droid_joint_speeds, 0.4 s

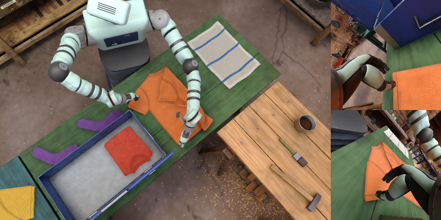R joints 131 47 -130 111 -14 28 87, 437 -36 72, -1 0 -100, -21 98 0, 33, tips 13 18 104, 18 61 105, 4 65 105. L joints 81 38 -44 48 92 -69 4, 740 187 56, 0 0 -100, -84 54 0, 32, tips 13 -17 104, 18 -62 105, 3 -62 105. Torso joints 159. Base. Camera 977 -9 1470, -29 10 -95, 27 96 2

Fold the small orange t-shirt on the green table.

[-0.23, -0.06, 0.02, -0.07, 0.00, -0.14, -0.08, 0.57, 0.000, 0.003, -0.001, 0.000, 0.000, -0.001, 0.000, -0.001, -0.001, -0.06, -0.09, 0.01, -0.13, -0.05, 0.13, -0.14, 0.62, 0.000, 0.013, 0.004, 0.000, -0.008, 0.004, 0.000, -0.002, 0.004, 0.000, 0.000, 0.000, 0.000]
